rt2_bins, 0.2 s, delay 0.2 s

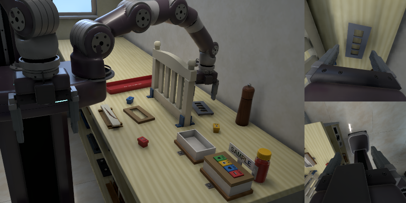R 348 23 264, 0 0 -100, 0 -100 0, 94. L -59 707 66, 0 0 -100, 23 97 0, 94. Base. Camera 886 -9 568, -81 40 -42, 42 90 5

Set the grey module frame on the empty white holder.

0 128 128 128 128 128 128 0 127 129 115 127 128 130 0 128 128 128
